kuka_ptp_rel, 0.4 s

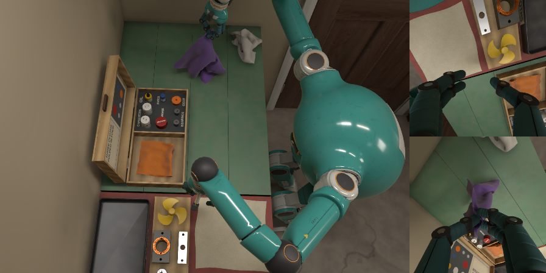R joints 121 102 -54 104 108 -110 -104, 462 -384 1018, 15 -1 -99, -77 63 -12, 0, tips 0 -4 141, 12 6 144, -12 5 143. L joints 138 77 -85 103 -69 95 32, 509 216 934, 1 0 -100, 92 -39 0, 43, tips 0 31 146, 12 -29 147, -12 -30 147. Torso joints 311. Base. Camera 559 579 2126, -5 -43 -90, -100 4 4

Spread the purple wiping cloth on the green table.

R: PTP_REL {A1 8.11, A2 -7.14, A3 2.36, A4 1.31, A5 1.59, A6 -4.49, A7 20.54}
L: GRIP(43.7)
